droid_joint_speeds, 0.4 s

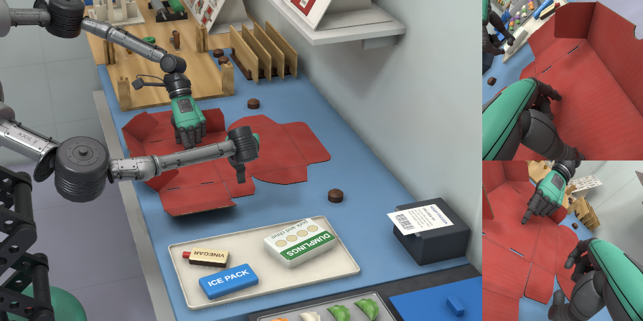R joints 72 41 -65 57 121 -64 -84, 627 -193 76, 17 25 -95, 15 95 28, 22, tips 16 21 107, 17 72 107, 6 44 74, -10 40 66, -21 39 59. L joints 84 30 -95 73 113 -49 -56, 547 29 15, 1 -1 -100, -8 100 -1, 63, tips 15 8 124, 14 -97 126, 6 -44 73, -10 -40 65, -21 -39 59. Torso joints 225. Base. Camera 236 -1527 975, 24 81 -53, 96 -29 -1

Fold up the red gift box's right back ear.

[-0.11, -0.10, -0.19, -0.07, -0.16, 0.33, -0.03, 0.77, 0.000, 0.000, 0.000, 0.000, 0.000, 0.000, 0.000, 0.000, 0.000, 0.000, 0.000, 0.000, 0.000, 0.000, 0.000, 0.00, 0.00, 0.00, 0.00, 0.00, 0.00, 0.00, 0.34, 0.000, 0.000, 0.000, 0.000, 0.000, 0.000, 0.000, 0.000, 0.000, 0.000, 0.000, 0.000, 0.000, 0.000, 0.000, 0.001, 0.000, 0.000, 0.000]
